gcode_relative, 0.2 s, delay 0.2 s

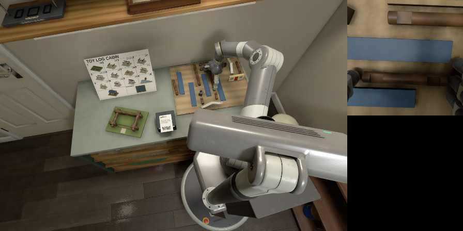R 683 -149 36, 1 10 -99, 99 -15 0, 143, tips 0 -84 176, 30 82 178, 0 81 178, -30 82 178. Base. Camera -70 266 1137, 45 -6 -89, -27 -96 -7

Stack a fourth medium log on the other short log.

G91 G1 X0.0 Y0.0 Z0.0 A0.0 B0.0 C0.0 S131.9
M100 (thumb) 0.0 -2.1 1.1
M100 (index) 0.0 -0.9 0.1
M100 (middle) 0.0 -0.4 -0.1
M100 (ring) 0.0 -0.9 0.1
